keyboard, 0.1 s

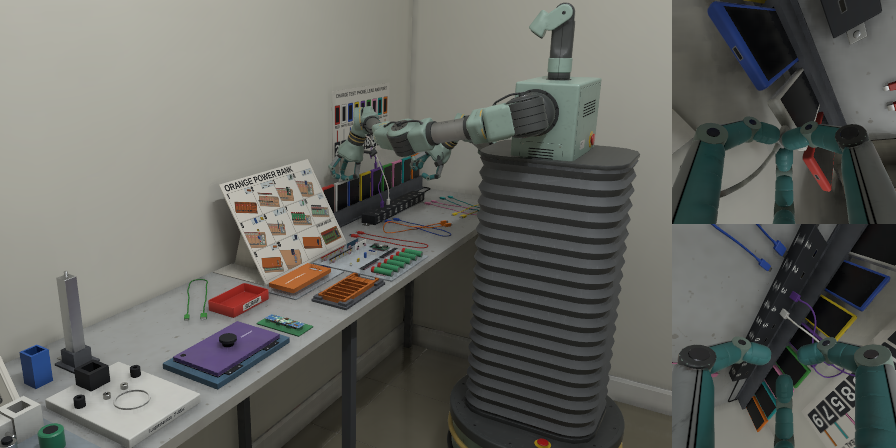R 296 503 2301, -57 74 36, -62 -67 40, 30, tips 0 -23 133, 20 12 132, -20 12 132. L 15 512 2231, -33 91 24, 78 41 -48, 6, tips 0 7 130, 12 -7 133, -11 -6 133. Base. Camera 679, 0 29 96, 100 0 0

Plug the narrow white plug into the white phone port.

L> r3 z3
